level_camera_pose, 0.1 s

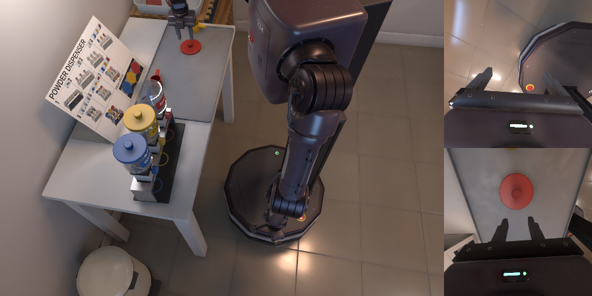R -213 948 1112, 1 100 0, 99 0 -14, 42. L 135 1335 355, 0 100 0, -23 0 97, 110. Base. Camera 1807, -5 87 50, 100 6 0
R447737528501600500599500486042 L534834339500600500477500597110 B500500500

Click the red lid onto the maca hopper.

R448743536500600500599500486042
